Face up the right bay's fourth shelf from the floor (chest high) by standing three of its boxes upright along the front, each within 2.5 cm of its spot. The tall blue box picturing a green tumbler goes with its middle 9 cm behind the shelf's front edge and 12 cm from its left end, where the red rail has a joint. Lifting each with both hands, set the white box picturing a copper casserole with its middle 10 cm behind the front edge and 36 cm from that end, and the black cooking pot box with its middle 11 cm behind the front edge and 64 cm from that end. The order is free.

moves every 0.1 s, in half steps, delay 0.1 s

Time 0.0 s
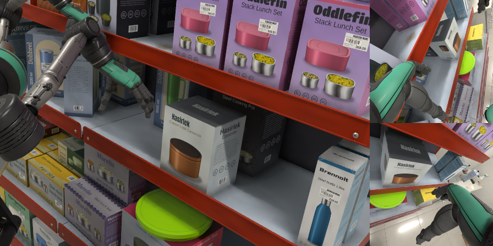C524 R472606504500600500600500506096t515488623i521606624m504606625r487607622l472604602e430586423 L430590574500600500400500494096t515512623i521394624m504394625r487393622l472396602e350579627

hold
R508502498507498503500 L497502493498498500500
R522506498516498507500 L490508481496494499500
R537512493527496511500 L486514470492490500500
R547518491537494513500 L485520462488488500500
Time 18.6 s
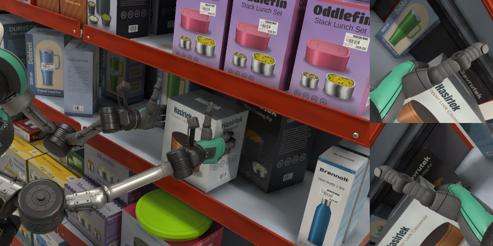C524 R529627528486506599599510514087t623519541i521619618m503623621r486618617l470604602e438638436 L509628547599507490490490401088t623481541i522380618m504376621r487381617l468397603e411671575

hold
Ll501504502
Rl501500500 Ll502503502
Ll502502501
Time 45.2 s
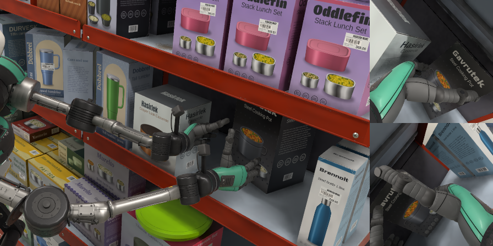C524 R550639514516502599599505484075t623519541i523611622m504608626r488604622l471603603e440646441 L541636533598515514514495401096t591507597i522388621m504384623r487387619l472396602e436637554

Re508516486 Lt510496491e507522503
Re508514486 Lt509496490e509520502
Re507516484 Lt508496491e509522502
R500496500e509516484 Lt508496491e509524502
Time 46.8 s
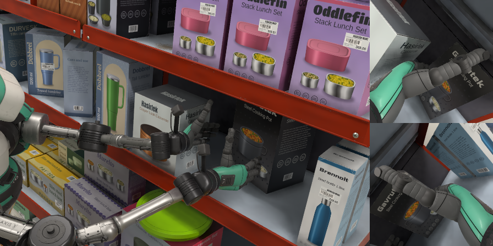C524 R550639514516502599599505484075t623519541i523611622m504608626r488604622l471603603e446659430 L541635533598515514514496401082t623483544i522388621m504384623r487387619l471396602e443658556

Re509516494 Le510520498
Re507514495 Le510518498
Re507514495 L500500498500500500500e510516498
Re509516494 Le512520498
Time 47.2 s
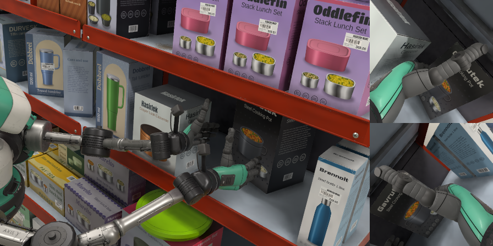C524 R550638514516502599599505484075t623519541i523611622m504608626r488604622l471603603e448662429 L541635533598515514514496401081t623481541i522388621m504384623r487387619l471396602e445662556

Re511520496 Le512524498
Re509520496 Le512524498
Re510520498 L498498500e511522496
Re510520498 L498500500e511522496
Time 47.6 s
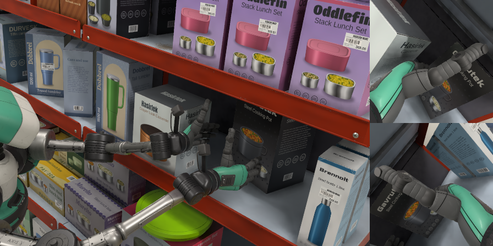C524 R550639514516502599599505484075t623519541i523611622m504608626r488604622l471603603e449665428 L542636533598515514515496401081t623481541i522388621m504384623r487387619l471396602e447665555

R500498500e510520498 Le509518496
R500502500e508518498 L500502500e509516496
Re506514499 Le507514497
Re506512499 Le506512497
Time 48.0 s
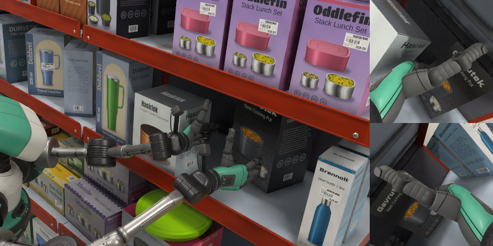C524 R550639514516502599599505484075t623519541i523611622m504608626r488604622l471603603e452669428 L542636533598515514515496401081t623481541i522388621m504384623r487387619l471396602e450670554

Re506512501 L498502500e506510499
R500502500 Le504508499
hold
Re502506502 L500502500e504506497
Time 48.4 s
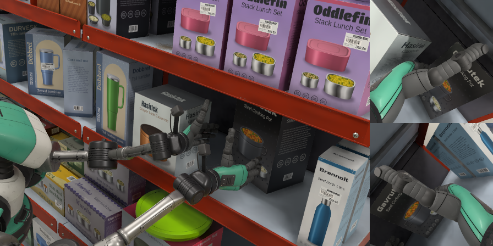C524 R550639514516502599599505484075t623519541i523611622m504608626r488604622l471603603e452671428 L541636533598515514515496401081t623481541i522388621m504384623r487387619l471396602e450671554

hold
hold
hold
hold
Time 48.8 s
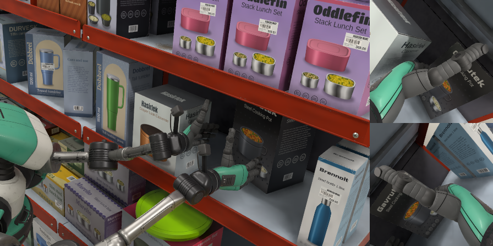C524 R550639514516502599599505484075t623519541i523611622m504608626r488604622l471603603e453672428 L541636533598515514515496401081t623481541i522388621m504384623r487387619l471396602e451672554

hold
R511510514500504500500 L511506516500498500500e502496508
R526520530500510500500 L525512534498494498500e499492516
R539530545502514498500 L537520554498492498500e502488520
R547534552502518498500 L542524561497492496500e502490520
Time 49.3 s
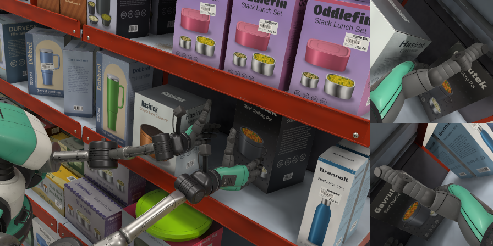C524 R554641518520502598598504479076t623519541i523611622m504608626r488604622l471603603e454670433 L545637537598514516517495402081t623481541i522388621m504384623r487387619l471396602e451670556

R547532552500518498500 L540520560497492496500e501486514
R539526545500516498500 L534516550497492496500e497484507
R531522533502514498500 L526514540498494498500e498484500
R523514522502510498500 L520510529500496498500e498488500
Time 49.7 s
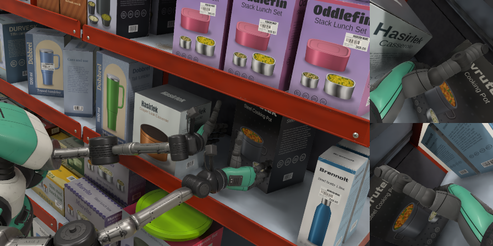C524 R563648528532501595595503468076t623519541i523611622m504608626r488604622l471603603e457668445 L553642549597512522523493403081t623481541i522388621m504384623r487387619l471396602e450668558

R512506512 L509502515
hold
R502500500
R500498500500502500500 L500500498
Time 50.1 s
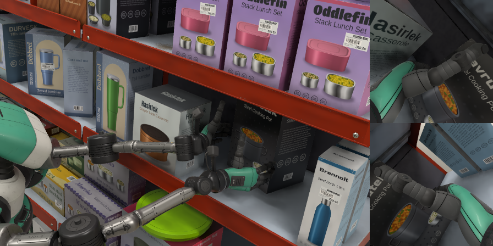C524 R566649530535500594594502465076t623519541i523611622m504608626r488604622l471603603e457668448 L555643552597512523524493403081t623481541i522388621m504384623r487387619l471396602e450667558

R500500500
hold
R502500500 L500500502
R509504506500502498500 L505504517500496500500
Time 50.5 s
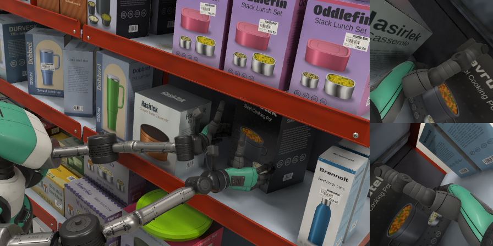C524 R566649530535500594594502465076t623519541i523611622m504608626r488604622l471603603e457668449 L555643552597512523524493403081t623481541i522388621m504384623r487387619l471396602e450667558

R517510515499502496500 L511508535502496500500e502496512
R525514524501502496500 L521510537506498499500e500496512
R529508525501502494500 L527508534506500499500e498498498
R528504521501504494500 L525508524504502501500e502506489
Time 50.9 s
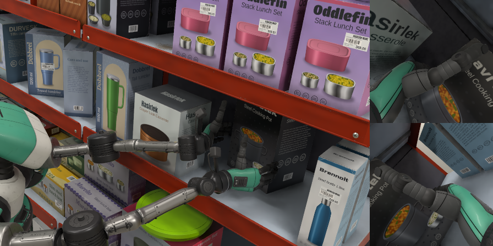C524 R570651534536499593593500464076t623519541i523611622m504608626r488604622l471603603e458671458 L558644558596511525526495403081t623481541i522388621m504384623r487387619l471396602e450666559

R521498512 L519502513504502499500
R506506511 L513504502502504500500
R496502513 L513500491502508500500
R487500519 L511498486500512500500
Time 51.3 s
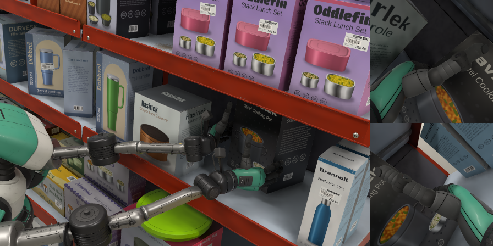C524 R573652537537498593593498463076t623519541i523611622m504608626r488604622l471603603e458673466 L563645560597510523523497403081t623481541i522388621m504384623r487387619l471396602e450667557

R484500521e497474493 L511500482500512500500
R481500510500496502500 L503500473i501504502l500502502
R480500492499492504500 L490500461500506500500i502508504r499501501l498504503
R479498474499490506500r500493502 L479500445498504500500i502512505m500501501r499504502l497504503
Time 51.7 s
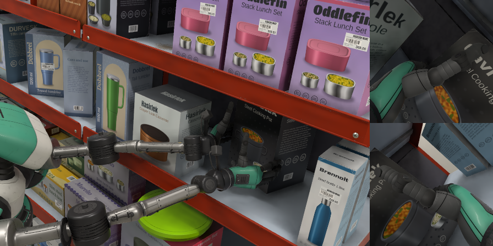C524 R571652538538498593593498462080t623519541i523613621m504614624r488611620l471603603e458669461 L563645558598510519519497402084t623481541i521382619m504383623r487385619l471394601e450667559

R475496464501488506500i500497501 L473498436i502514506r499506503l498506504
R474496460501488506500i500496502 L471498432498502500500i501514506m500502502r499508504l498506504
R472496463499488506500 L471498434498502500500i501509504m500503502r499509504l498506504e495488483
R473496466499488506500 L473498436496502501500i500508503r500509503e492486477
